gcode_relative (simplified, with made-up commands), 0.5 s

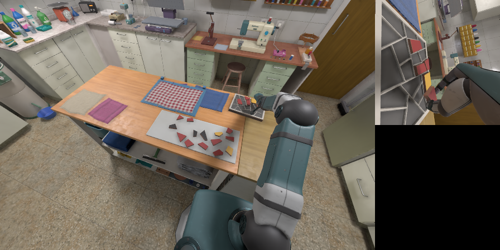R 827 -57 70, 41 -41 -81, 86 46 20, 10, tips 16 29 124, 15 63 126, 7 44 68. Base. Head 19 53. Camera 10 197 733, 57 20 -80, 33 -94 0

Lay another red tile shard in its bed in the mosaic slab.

G91 G1 X22.5 Y-26.5 Z-13.1 A0.8 B-0.5 C-2.2 S0.0
